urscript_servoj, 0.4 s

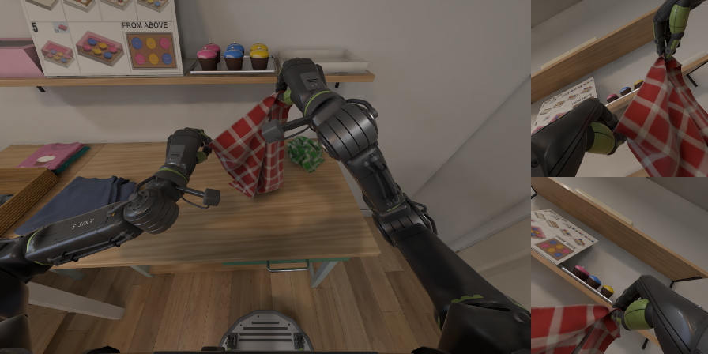R joints 58 18 -37 126 4 -77 40, 533 -35 1271, 80 25 -55, 53 16 84, 0, tips 15 40 125, 19 53 126, 5 51 127, -12 47 121, -28 49 109. L joints 49 56 -59 141 -16 -69 84, 493 148 1153, 83 -20 -53, -54 -3 -84, 0, tips 14 -42 124, 22 -48 125, 5 -48 126, -12 -47 122, -28 -49 109. Torso joints 460. Base. Head 0 46. Camera 104 1 1430, 70 0 -72, 0 -100 0
servoj([1.0089, 0.3117, -0.6463, 2.2057, 0.0716, -1.3392, 0.6948]) # right
rq_move(255) # right
set_thumb([0.015, 0.040, 0.125]) # right
set_index([0.019, 0.053, 0.126]) # right
set_middle([0.005, 0.051, 0.127]) # right
set_ring([-0.012, 0.047, 0.121]) # right
set_little([-0.028, 0.049, 0.109]) # right
servoj([0.8633, 0.9690, -1.0227, 2.4653, -0.2852, -1.2026, 1.4698]) # left
rq_move(255) # left
set_thumb([0.014, -0.042, 0.124]) # left
set_index([0.022, -0.048, 0.125]) # left
set_middle([0.005, -0.048, 0.126]) # left
set_ring([-0.012, -0.047, 0.122]) # left
set_little([-0.028, -0.049, 0.109]) # left
set_torso([0.460])
set_base([0.000, 0.000, 0.0000])
set_head([0.0012, 0.7991])

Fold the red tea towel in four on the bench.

servoj([1.0349, 0.3128, -0.6245, 2.2285, 0.0944, -1.3711, 0.6870]) # right
set_thumb([0.020, 0.076, 0.106]) # right
set_index([0.020, 0.033, 0.116]) # right
set_middle([0.005, 0.038, 0.120]) # right
set_little([-0.028, 0.050, 0.109]) # right
servoj([0.9901, 1.0764, -0.9418, 2.4773, -0.0480, -1.0962, 1.3824]) # left
set_thumb([0.020, -0.073, 0.107]) # left
set_index([0.018, -0.030, 0.116]) # left
set_middle([0.005, -0.037, 0.120]) # left
set_ring([-0.012, -0.048, 0.122]) # left
set_base([0.000, 0.000, 0.0001])
